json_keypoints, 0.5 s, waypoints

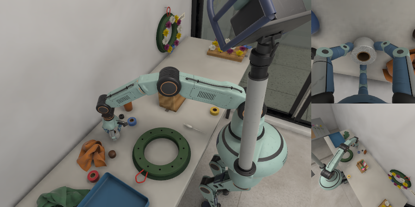R 600 302 881, 8 -2 -100, 26 97 0, 50, tips 0 -32 146, 30 17 147, -29 17 147. Base. Camera -65 745 1805, 43 -57 -69, -84 -53 -9
{"arm": {"points": [590.3, 304.6, 1000.6, 590.8, 267.7, 881.1, 609.1, 335.5, 880.9], "thumb": [0.0, -31.6, 146.4], "index": [29.5, 17.0, 146.7], "middle": [-29.0, 17.1, 146.7]}, "base": [0.0, 0.0, 0.000]}

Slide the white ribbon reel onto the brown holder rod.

{"arm": {"points": [579.4, 293.1, 1036.6, 580.7, 265.9, 916.7, 595.3, 318.1, 917.2], "thumb": [0.0, -16.5, 140.8], "index": [7.8, 5.3, 137.9], "middle": [-9.1, 4.9, 138.0]}, "base": [0.0, -0.1, 0.000]}
